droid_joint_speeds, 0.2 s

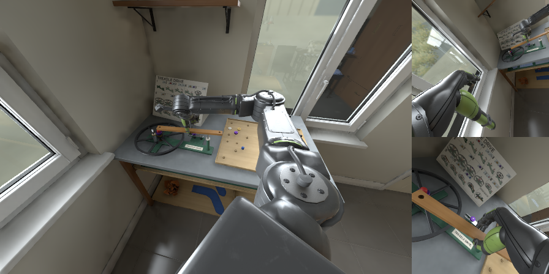R joints 85 64 -90 101 50 -88 93, 517 -417 170, -1 -1 -100, 58 -81 0, 21, tips 14 28 124, 23 63 125, 6 63 125, -10 42 56, -22 42 51. L joints 115 85 -30 130 -54 102 -143, 210 270 499, 23 -11 -97, -87 43 -26, 96, tips 15 12 123, 21 -106 124, 4 -106 125, -13 -107 122, -28 -104 102. Torso joints 402. Base. Head -48 42. Camera 81 -63 617, 50 -55 -67, -74 -67 0

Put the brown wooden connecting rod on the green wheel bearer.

[0.00, 0.03, 0.00, 0.04, 0.00, -0.01, 0.01, 0.94, 0.000, 0.000, 0.000, 0.000, 0.000, 0.000, 0.000, 0.000, 0.000, 0.000, 0.000, 0.000, 0.000, 0.000, 0.000, 0.03, 0.00, 0.02, 0.00, 0.03, 0.02, 0.03, 0.00, 0.000, 0.000, 0.000, 0.000, 0.000, 0.000, 0.000, 0.000, 0.000, 0.000, 0.000, 0.000, 0.000, 0.000, 0.000, 0.000, 0.176, -0.026, 0.00, 0.00, 0.00]
